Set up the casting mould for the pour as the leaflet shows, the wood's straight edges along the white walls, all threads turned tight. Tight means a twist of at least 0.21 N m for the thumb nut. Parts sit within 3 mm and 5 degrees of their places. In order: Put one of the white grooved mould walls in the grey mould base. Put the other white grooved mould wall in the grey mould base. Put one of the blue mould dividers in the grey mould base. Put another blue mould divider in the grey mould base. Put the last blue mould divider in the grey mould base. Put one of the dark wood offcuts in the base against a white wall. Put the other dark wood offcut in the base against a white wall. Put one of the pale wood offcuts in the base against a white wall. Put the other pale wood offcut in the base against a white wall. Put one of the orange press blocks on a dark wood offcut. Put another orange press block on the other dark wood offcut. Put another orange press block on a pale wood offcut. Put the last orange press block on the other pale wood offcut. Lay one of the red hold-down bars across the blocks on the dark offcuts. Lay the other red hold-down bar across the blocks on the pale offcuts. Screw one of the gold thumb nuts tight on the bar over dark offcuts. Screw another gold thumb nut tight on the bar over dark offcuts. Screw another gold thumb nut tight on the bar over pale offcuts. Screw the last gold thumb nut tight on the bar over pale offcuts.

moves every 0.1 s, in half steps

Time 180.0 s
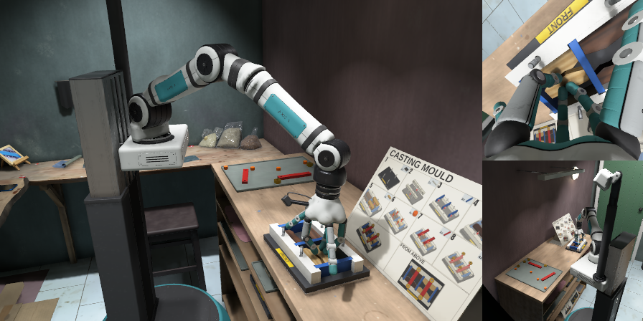C519 R544634447491600496594510533010t500487645i612464630m508510646r493511646l387463629e480519503

R494498494498500507500t500502499i500499500m499498499r501498499l501500500
R494498494498500505500t500506497i496501503m496495497r504495497l503501502
R495504498497500503500t500500501i500501500m500501500r499501500l498499498
R498508501i501500499m501502501r499502501l498499498
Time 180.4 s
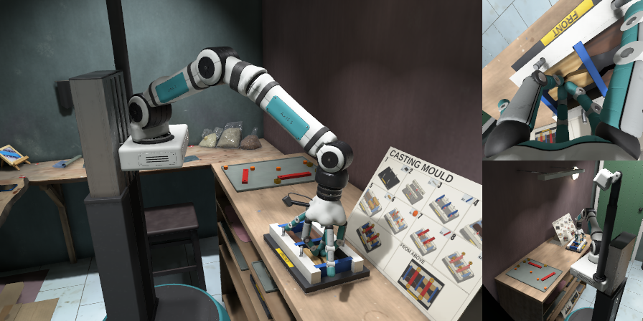C519 R543635446488599495594513533006t500490644i610464632m507508645r493508645l392465634e481521503

R499506503l497499498
Rl496499496
Rm501503502
Rr499503502
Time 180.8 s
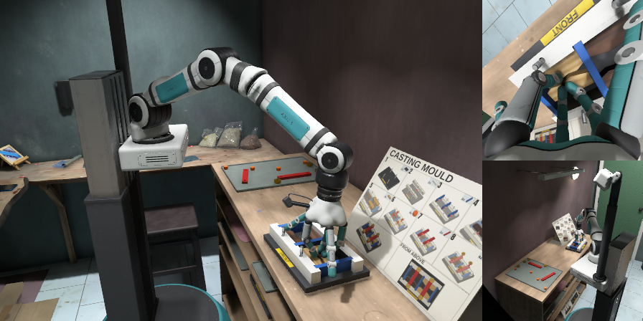C519 R543635446488599495594513533009t500486647i613463629m507509645r492509645l388464630e481522503

R499502503
R506502504m501504502r499504502
R513502506
R515502507501500497500m502505503r498505503
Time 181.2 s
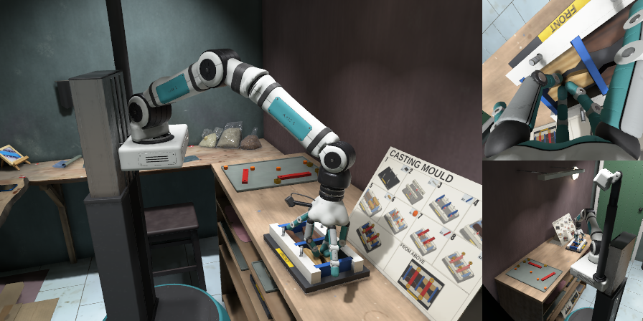C519 R545635447488599495594513533009t500486647i613463629m507509646r493509646l387463629e482523503

R513502508504500492500
R512502509505500490500m502506503r498505503
R512504509506500487500
R513504508505500485500
